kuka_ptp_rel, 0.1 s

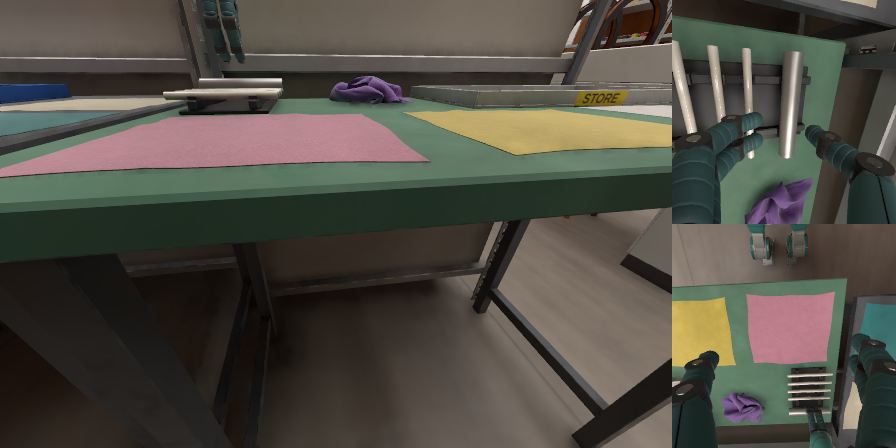R joints 141 39 -54 93 119 -115 7, 372 10 266, 0 0 -100, 0 100 0, 126, tips 0 -75 146, 12 74 147, -12 74 147. L joints 120 40 -64 61 -106 89 47, 707 83 90, 35 -1 -94, 94 0 35, 42, tips 0 30 145, 12 -29 146, -12 -29 146. Torso joints 362. Base. Head -9 31. Camera 181 -13 45, 84 -13 -52, -15 -99 0

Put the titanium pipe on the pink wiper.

L: PTP_REL {A1 0.06, A2 -0.28, A3 -0.04, A4 -0.65, A5 0.08, A6 0.01, A7 -0.36}
L: GRIP(42.2)
